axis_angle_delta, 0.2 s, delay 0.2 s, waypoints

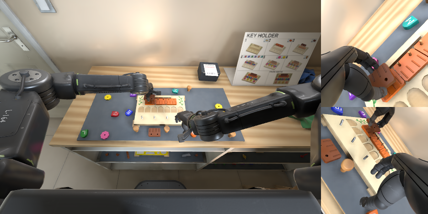R 374 -93 77, 1 0 -100, 94 34 1, 49, tips 13 9 104, 20 70 105, 5 70 105, -9 34 56, -18 33 50. L 560 60 66, -1 0 -100, -99 13 1, 35, tips 12 -15 104, 20 -63 105, 5 -63 105, -8 -36 47, -18 -34 43. Base. Head 0 54. Camera 127 -1 565, 59 0 -81, 0 -100 0

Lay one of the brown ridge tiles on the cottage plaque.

right position: 0.0 0.0 0.0; rotation: -0.45 0.89 0.07 0.3; gripper: 4.8; thumb: 0.0 0.0 0.0; index: 0.0 0.1 0.0; middle: 0.0 0.0 0.0; ring: 0.0 0.0 0.0; little: 0.0 0.0 0.0
left position: 1.4 -3.4 -0.5; rotation: 0.01 -0.07 1.00 6.8; gripper: 2.1; thumb: 0.2 -2.3 -0.6; index: -0.1 1.2 -0.2; middle: 0.0 1.2 -0.3; ring: 0.0 0.0 0.0; little: 0.0 0.0 0.0
base: 0.0 0.0 0.1
